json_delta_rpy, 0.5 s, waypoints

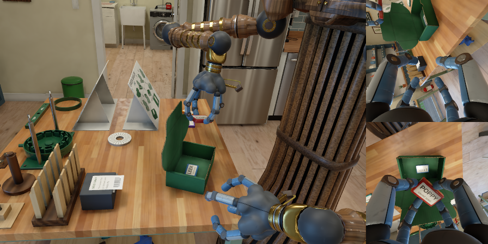R 474 -126 271, 20 5 -98, 98 2 21, 74, tips 0 -45 179, 34 0 177, 0 48 178, -32 0 178. L 611 222 187, 16 -86 -49, -76 21 -62, 70, tips 0 44 178, 44 0 179, 0 -45 179, -45 0 179. Base. Camera 1000 650 748, -44 -76 -48, -88 47 5

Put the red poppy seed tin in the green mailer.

{"right": {"position": {"x": 17.6, "y": -0.9, "z": -171.4}, "rotation": {"roll": -1.2, "pitch": 4.6, "yaw": -0.1}, "grip": 0.30, "thumb": {"thumb_x": 0.0, "thumb_y": 16.3, "thumb_z": -5.6}, "index": {"index_x": -16.0, "index_y": 0.0, "index_z": -7.0}, "middle": {"middle_x": 0.6, "middle_y": -24.0, "middle_z": -8.0}, "ring": {"ring_x": 16.0, "ring_y": 0.0, "ring_z": -7.2}}, "left": {"position": {"x": -0.3, "y": -0.1, "z": 0.3}, "thumb": {"thumb_x": 0.0, "thumb_y": 0.1, "thumb_z": 0.0}, "index": {"index_x": -0.7, "index_y": 0.2, "index_z": -0.6}, "middle": {"middle_x": -0.1, "middle_y": 0.7, "middle_z": -0.8}, "ring": {"ring_x": 0.7, "ring_y": -0.1, "ring_z": 0.2}}}
